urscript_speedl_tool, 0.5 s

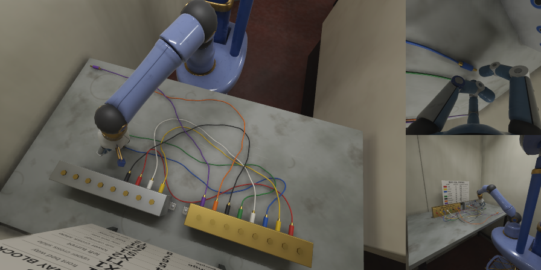R -307 643 204, -37 93 4, -92 -37 14, 29, tips 0 28 102, 18 10 132, -17 10 133. Base. Camera 676, 2 94 35, 100 -2 0

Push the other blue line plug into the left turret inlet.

speedl(in_tool([-0.005, -0.020, 0.007, 0.00, 0.03, -0.09]), a=5)
rq_move(203)
set_thumb([0.000, -0.001, 0.002])
set_index([0.000, 0.000, 0.000])
set_middle([0.000, 0.000, 0.000])
set_base([0.000, 0.000, 0.000])
